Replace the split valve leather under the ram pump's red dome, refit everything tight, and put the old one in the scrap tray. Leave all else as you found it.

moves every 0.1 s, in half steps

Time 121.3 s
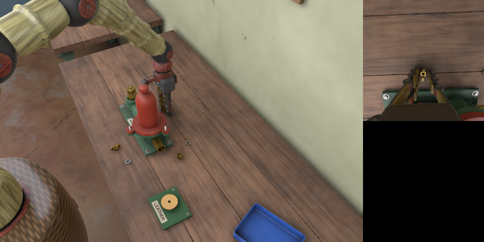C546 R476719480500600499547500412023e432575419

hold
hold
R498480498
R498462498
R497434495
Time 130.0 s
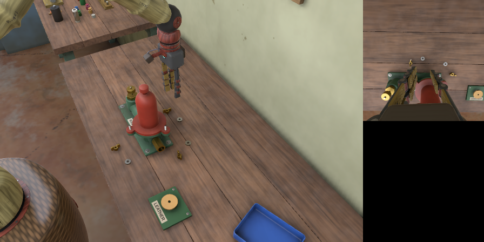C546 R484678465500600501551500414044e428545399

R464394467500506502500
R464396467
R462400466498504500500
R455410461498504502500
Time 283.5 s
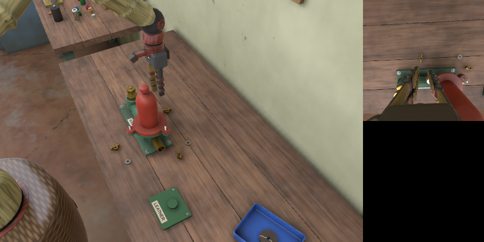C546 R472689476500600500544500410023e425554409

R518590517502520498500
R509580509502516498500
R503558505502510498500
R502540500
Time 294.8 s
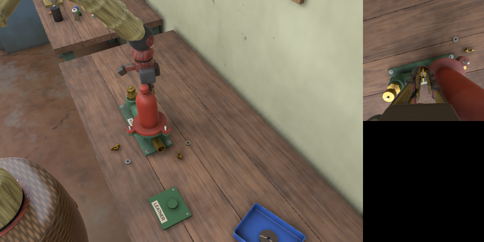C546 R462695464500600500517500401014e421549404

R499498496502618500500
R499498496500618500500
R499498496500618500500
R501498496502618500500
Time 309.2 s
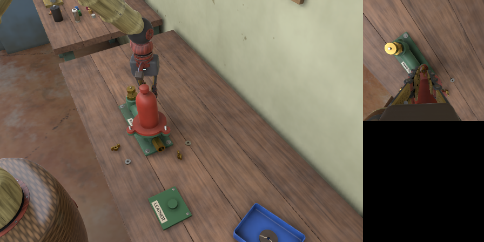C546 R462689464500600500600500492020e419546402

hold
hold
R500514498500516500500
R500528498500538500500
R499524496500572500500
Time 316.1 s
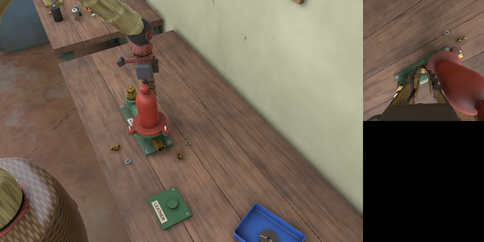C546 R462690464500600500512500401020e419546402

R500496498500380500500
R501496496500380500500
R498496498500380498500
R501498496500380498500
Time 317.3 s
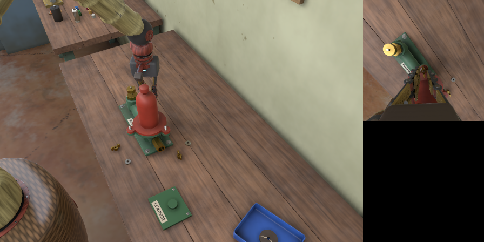C546 R462691464500600500599500485020e419546402

R501524496500556500500
R500506498502570500500
R500496498502576500500
R499496496500570500500
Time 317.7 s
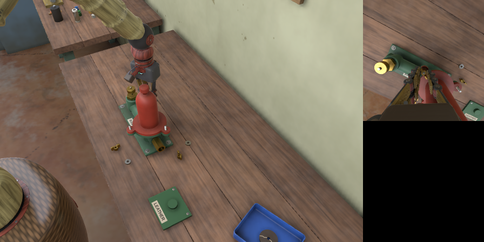C546 R462694464500600500581500441020e420548403

R501496496500530500500
R501498496500488500500
R501504496500464500500
R501510496500460500500
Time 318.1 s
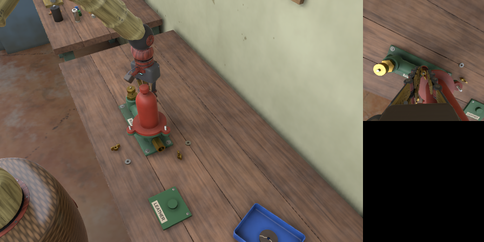C546 R462695464500600500585500447020e420549403

R498508498500472500500
hold
hold
R501496496500500500488
hold
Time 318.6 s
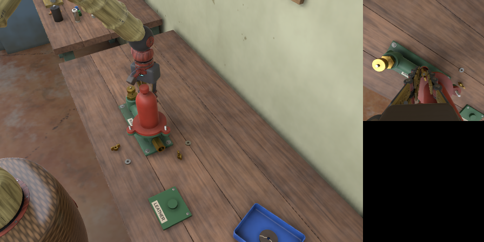C546 R462696464500600500589500454020e421550404

hold
hold
hold
hold
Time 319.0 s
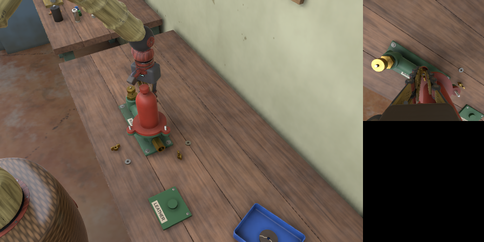C546 R463696464500600500589500455015e421550404

hold
hold
hold
hold
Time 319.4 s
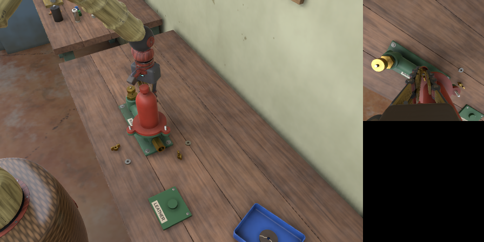C546 R463696464500600500589500455014e421550404

hold
hold
R498496498502532500500
R498496498502562500500
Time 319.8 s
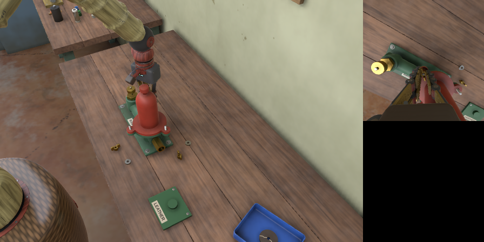C546 R463696464500600500582500443014e421550404

R498496498502576500500
R498496498502576500500
R498496498502572500500
R498496498500566500500
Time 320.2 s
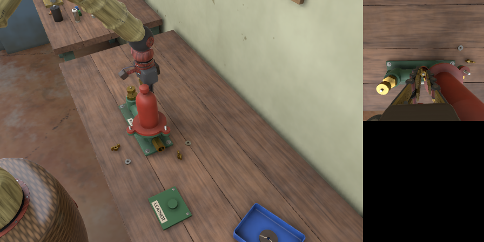C546 R462696464500600500544500410014e421550404

R498496498500564500500
R501496496502562500500
R501496496502562500500
R501496496500562500500
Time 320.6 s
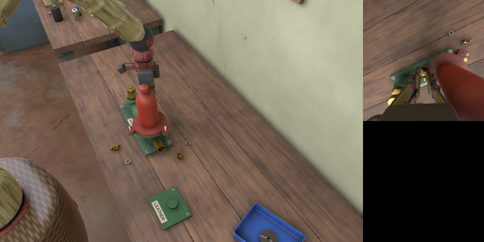C546 R462696464500600500502500400014e421550404

R501496496500562500500
R501496496502560500500
R501496496500560500500
R501496496500560500500
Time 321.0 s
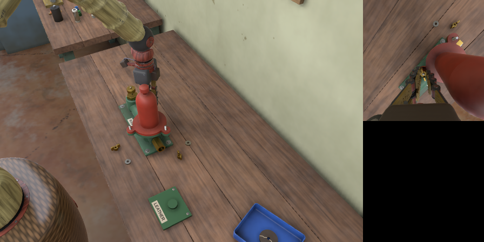C546 R462696464500600500463500407014e421550404

R501496496500496500500
hold
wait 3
R498496498500498500510
R498496498500498500507
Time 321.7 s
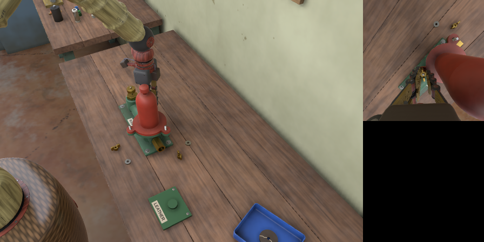C546 R463696464500600500468500405014e421550404

hold
hold
hold
hold
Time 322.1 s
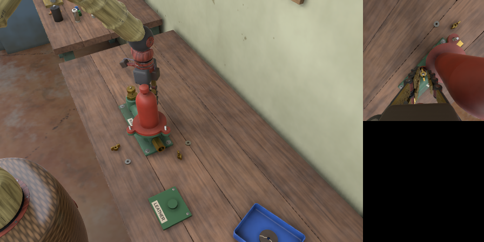C546 R462696464500600500469500405021e421550404

hold
hold
R501482496
R498466498
R484448510500498500500
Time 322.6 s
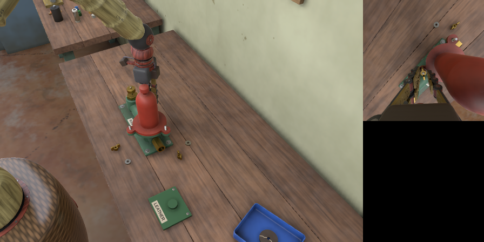C546 R462693464500600500469500405021e420548403

R465442521500494500500
R436450521500490500500
R410466505500484500508
R405482470500480500500
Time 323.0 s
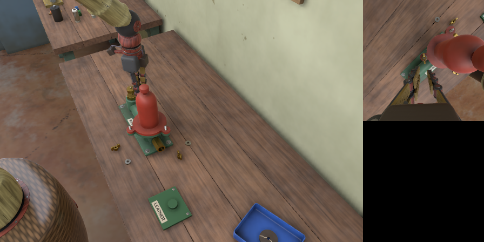C546 R451684468500600500476500403021e412542401

R416486437502476500500
R437490406500474502500
R455494394500474502500
R480498388500474502500
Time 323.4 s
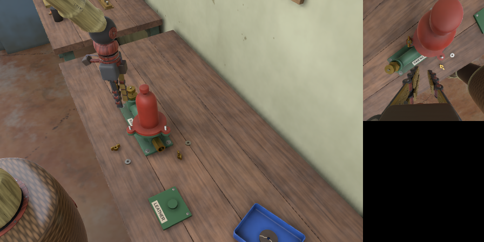C546 R436682452501600501493501400028e404533391

R500502387500472502500
R526504391498472502500
R541508397498472500500
R537520400498474500500
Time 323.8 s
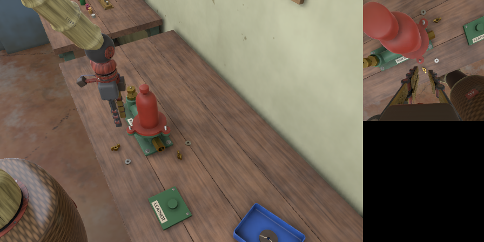C546 R440684431500600501512501401029e405529380

R523538408498476500500
R507568436498480500500
R501592468498482500500
R498600488498488498500
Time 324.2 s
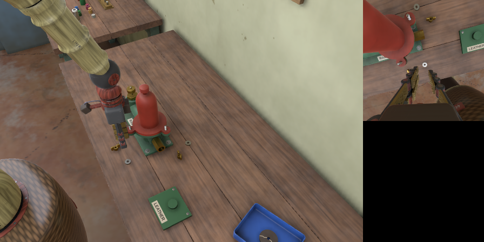C546 R442696417499600501527501404029e411534380

R499590494500494498500
R497566492500498498500
R497542492
R499518496
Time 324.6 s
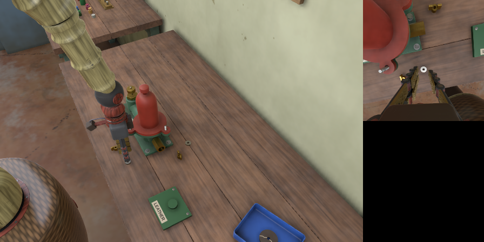C546 R442712416500600500530500405029e418544388

hold
hold
hold
hold
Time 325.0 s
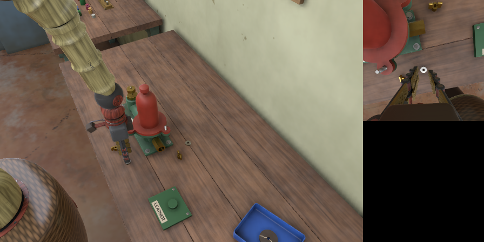C546 R442712416500600500530500405029e418545388

R501508496
R501518496
R501528496
R500528498
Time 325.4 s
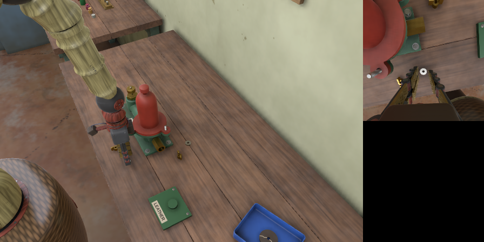C546 R442717416500600500530500405029e420548390

R500524498
R498516498
R498508498
hold
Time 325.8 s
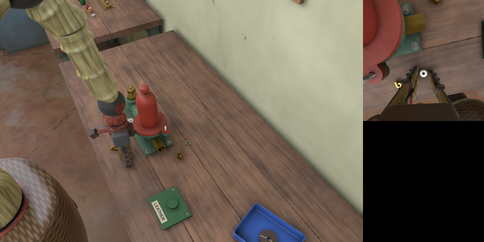C546 R442720416500600500530500405029e421551392

R498500498500500500490
R498500498500500500490
R499500496500500500490
hold
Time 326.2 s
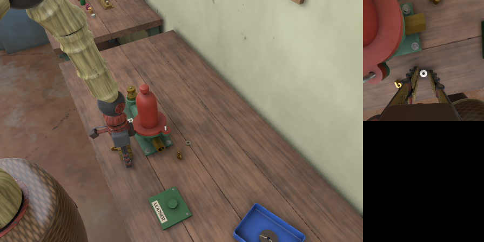C546 R442720416500600500530500405029e421551392

hold
R500500498500500500490
R500500498500500500495
hold
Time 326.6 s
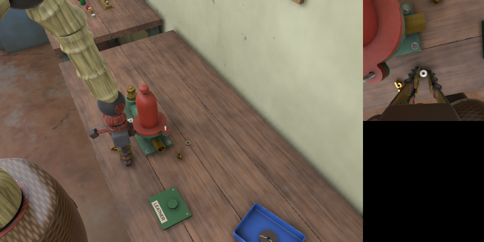C546 R442720416500600500530500405020e421551392

R501500496500500500494
hold
hold
hold
R500488498
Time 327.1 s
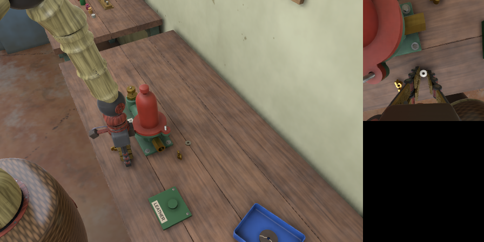C546 R442720416500600500530500405019e421551392

R498472498
R500446498
R500426498502496500500
R502408502500484500500
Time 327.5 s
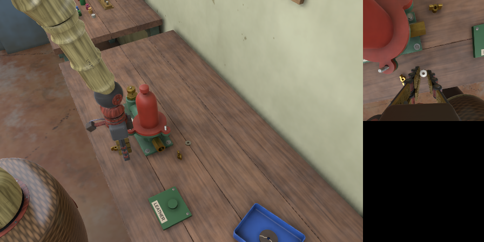C546 R442709417500600501532501405019e417544388

R501398504500470500500
R501394508498458502500
R502398514498450502500
R508426544498446502500
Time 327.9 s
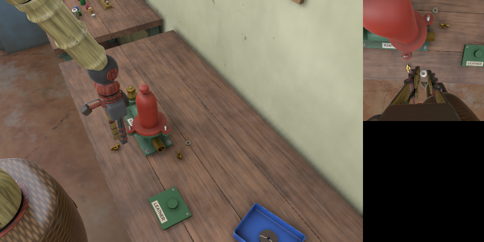C546 R442689419500600500558500419019e408531378

R514460573500448500500
R516494585500458500500
R514510575500468500500
R505518547502480500500
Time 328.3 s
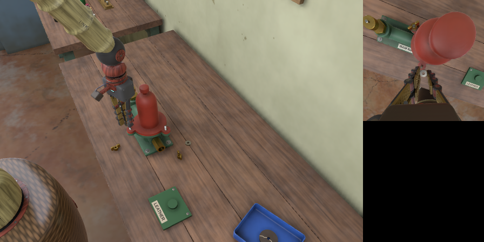C546 R445688435500600499578499438019e409533385

R501518518502490500500
R498512500
hold
hold
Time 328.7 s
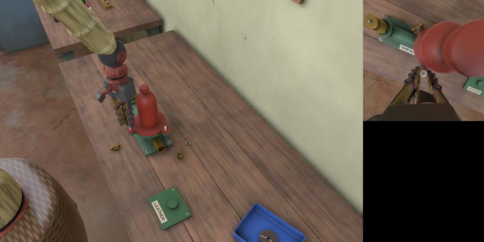C546 R445690437500600500580500440019e410535387

hold
R502500498
R502500498
R502504498
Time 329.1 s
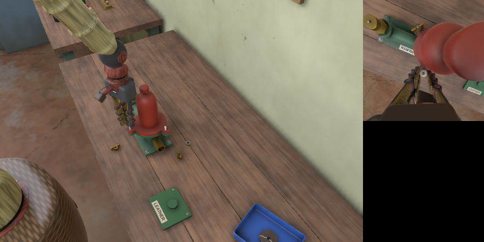C546 R445691437500600500580500440019e410535388

R501506496
R501508496
R500508498
R500508498
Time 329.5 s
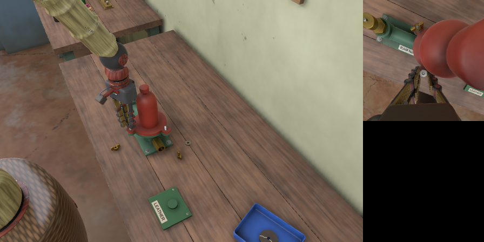C546 R445693437500600499580500439019e411537389

R500508498
R501508496
R499508496
R499508496
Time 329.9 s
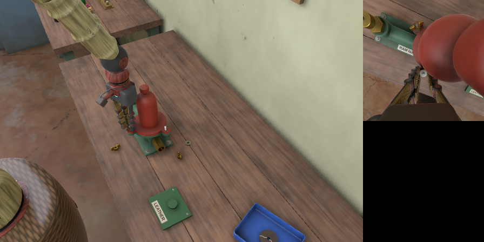C546 R445696437500600500580500439019e412538390

R500508498
hold
hold
hold
R499498496502500500510
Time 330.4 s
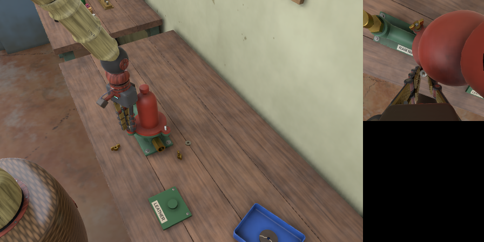C546 R445697437500600500580500440019e412539391

hold
hold
R500496498
hold
